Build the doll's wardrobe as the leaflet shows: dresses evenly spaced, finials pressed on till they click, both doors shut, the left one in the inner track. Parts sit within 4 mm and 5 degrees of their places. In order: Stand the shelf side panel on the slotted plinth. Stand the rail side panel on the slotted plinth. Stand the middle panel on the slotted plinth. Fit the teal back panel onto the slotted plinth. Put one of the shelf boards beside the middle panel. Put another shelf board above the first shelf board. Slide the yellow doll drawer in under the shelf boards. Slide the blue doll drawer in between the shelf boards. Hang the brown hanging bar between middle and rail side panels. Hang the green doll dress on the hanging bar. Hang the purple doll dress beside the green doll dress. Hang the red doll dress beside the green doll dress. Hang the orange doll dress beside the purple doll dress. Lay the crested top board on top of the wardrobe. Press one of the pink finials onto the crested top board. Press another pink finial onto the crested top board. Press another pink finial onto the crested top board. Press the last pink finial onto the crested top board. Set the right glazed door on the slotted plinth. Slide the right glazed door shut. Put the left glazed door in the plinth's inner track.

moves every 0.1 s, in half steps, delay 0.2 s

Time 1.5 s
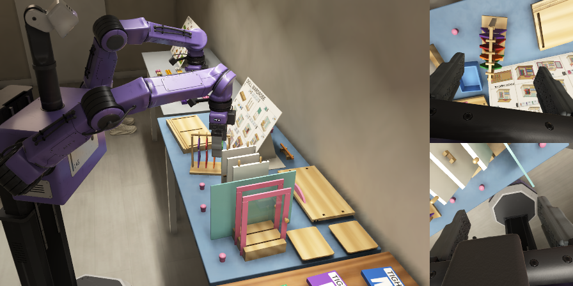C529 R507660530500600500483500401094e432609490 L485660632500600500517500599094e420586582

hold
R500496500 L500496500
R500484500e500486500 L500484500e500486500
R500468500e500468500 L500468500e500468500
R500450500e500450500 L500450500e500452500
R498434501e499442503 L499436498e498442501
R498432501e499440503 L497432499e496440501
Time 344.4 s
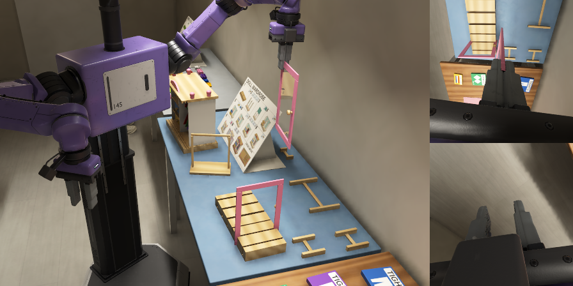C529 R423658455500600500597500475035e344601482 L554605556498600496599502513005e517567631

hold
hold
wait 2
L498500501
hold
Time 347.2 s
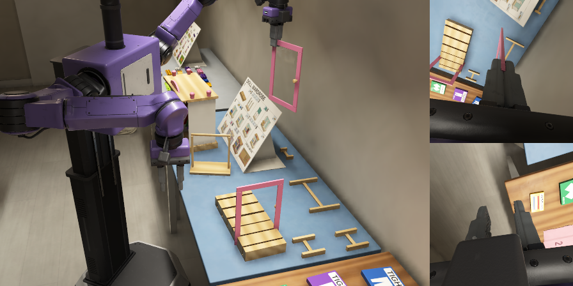C529 R477658475500600500599500516035e393601466 L555605620500600496585502552005e491568673

R498500501 B480499572
B478498578
R499500503 B477498582
L497498503 B476498584
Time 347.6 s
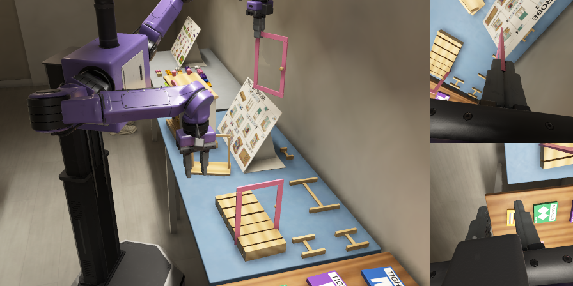C529 R492658492500600500594500534035e411601468 L542605649501600496574502567005e468568690

B476498584
R499500498 B476498586
B477498585
B477498583
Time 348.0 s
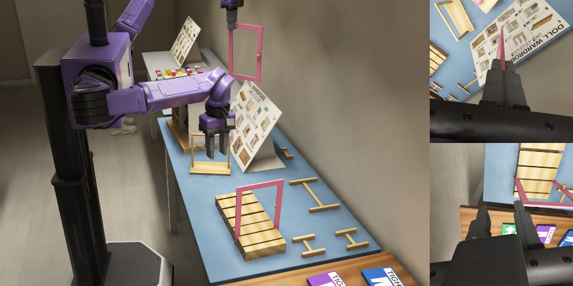C529 R506658518500600500583500556035e433601475 L516605683502600496556502583005e435568704

B478498580
B479498577
B480498572
L501498497 B481498566
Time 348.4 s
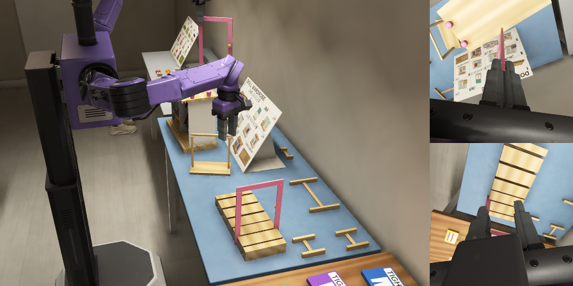C529 R513658547500600500567500574035e453600488 L484605709502600497535502594005e400568710

B483499558
B486499551
R501500497 B488499543
L504500499 B490499536
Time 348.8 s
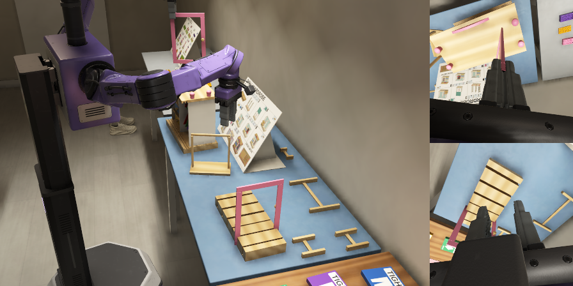C529 R514658570500600500552500586035e466600501 L453605724503600497516502599005e371568709

R501500497 L504500499 B493499526
B496499517
R501500496 L505498496
hold
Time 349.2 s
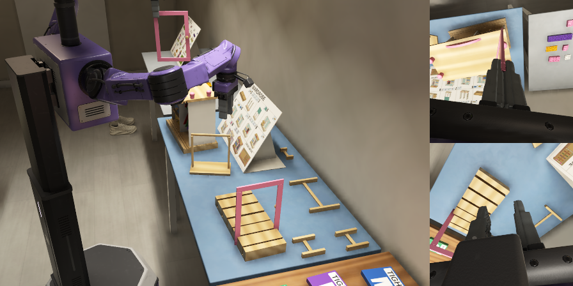C529 R512657583500600500542500591035e472601509 L436605729503600498505502600005e356568706

hold
L502500499
hold
hold
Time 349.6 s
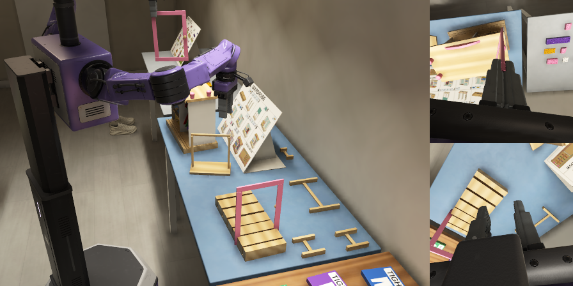C529 R512658583500600500541500591035e473601509 L435605729503600498504502600005e355567705

L480506504500510500500 B500500500
L463514508500520500500
L429530520499540498500
L401546531499556498500
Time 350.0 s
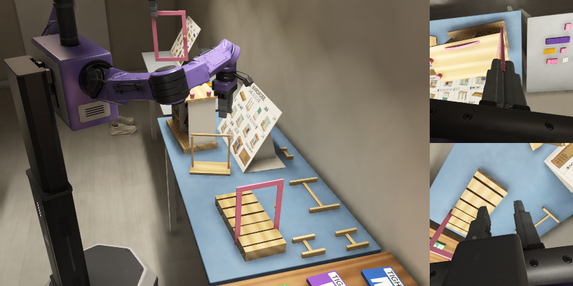C529 R512657584500600500541500591035e473601510 L434605730503600498505502600005e354568705

L384568545499570498500
L386588557501578497500e395598559
L412610570501578497500e421610558
L443626582501576497500
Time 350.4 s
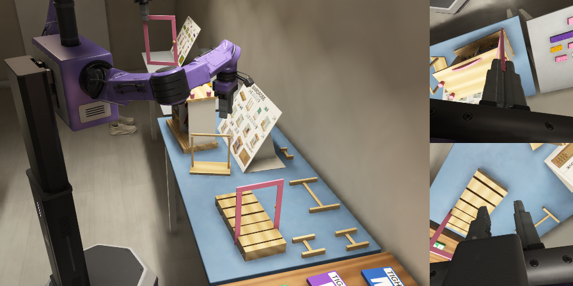C529 R512658583500600500541500591035e473601510 L422611733503600497530502595005e341574711

L476636592499570498500
L503640598499562498500
L524640602501554497500
L539638603501548497500
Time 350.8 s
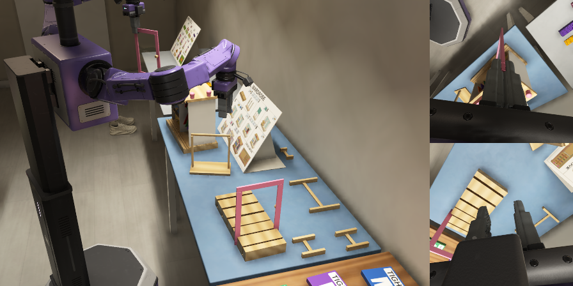C529 R512657584500600500541500591035e473601509 L410629745503600496566501575005e331590719

L553636600503544497500
L564634595501540497500
L572636581503536497500e611554515
L572636564501532497500
